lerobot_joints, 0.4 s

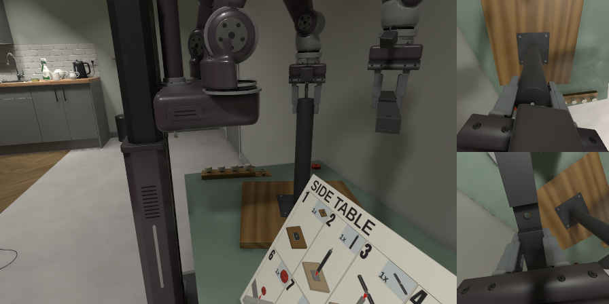R joints 9 13 23 106 0 39 -61, 405 -248 368, -2 1 -100, -78 62 2, 34. L joints -46 16 25 108 0 31 -71, 301 -62 333, 0 0 -100, -89 46 0, 47. Torso joints 716. Base. Camera -65 -804 478, 17 93 -32, 98 -19 -4
{"right_j1.pos": 9.4, "right_j2.pos": 12.8, "right_j3.pos": 22.7, "right_j4.pos": 106.0, "right_j5.pos": 0.1, "right_j6.pos": 39.4, "right_j7.pos": -61.0, "right_grip.pos": 36, "left_j1.pos": -46.0, "left_j2.pos": 15.6, "left_j3.pos": 25.2, "left_j4.pos": 107.7, "left_j5.pos": 0.2, "left_j6.pos": 31.2, "left_j7.pos": -71.3, "left_grip.pos": 50, "t1.pos": 716.2, "forward.pos": 0.0, "left.pos": 0.0, "turn_left.pos": 0.0}

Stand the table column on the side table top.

{"right_j1.pos": 9.2, "right_j2.pos": 12.8, "right_j3.pos": 22.6, "right_j4.pos": 105.9, "right_j5.pos": -0.3, "right_j6.pos": 39.7, "right_j7.pos": -60.5, "right_grip.pos": 26, "left_j1.pos": -45.7, "left_j2.pos": 15.0, "left_j3.pos": 25.7, "left_j4.pos": 107.9, "left_j5.pos": 0.3, "left_j6.pos": 30.9, "left_j7.pos": -126.9, "left_grip.pos": 40, "t1.pos": 716.5, "forward.pos": 0.0, "left.pos": 0.1, "turn_left.pos": 0.0}
